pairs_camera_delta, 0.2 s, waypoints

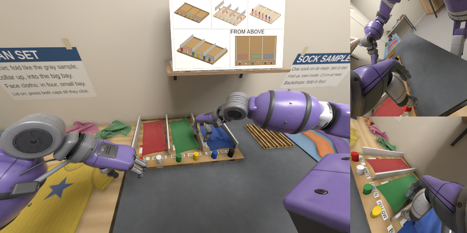R 121 85 544, 0 82 57, -60 -45 66, 39, tips 15 20 125, 24 74 125, 6 74 125, -10 40 66. L -143 171 349, -2 70 72, -99 6 -8, 55, tips 15 -12 124, 23 -82 126, 7 -82 126, -10 -40 66. Base. Head -28 36. Camera 498, 0 -81 -59

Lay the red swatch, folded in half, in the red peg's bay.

R: position x=+20 y=-2 z=-13 rotation rx=+1.5 ry=-3.5 rz=-2.0 grip=+31 thumb thumb_x=+0 thumb_y=-18 thumb_z=+0 index index_x=+0 index_y=+18 index_z=+0 middle middle_x=+0 middle_y=+17 middle_z=+0 ring ring_x=+0 ring_y=+1 ring_z=-1 | L: position x=-1 y=+2 z=-4 rotation rx=+0.0 ry=-0.3 rz=+0.4 grip=+31 thumb thumb_x=+0 thumb_y=+18 thumb_z=+0 index index_x=+0 index_y=-15 index_z=+0 middle middle_x=+0 middle_y=-18 middle_z=+0 | base forward=+0 left=+0 turn_left=+0.0
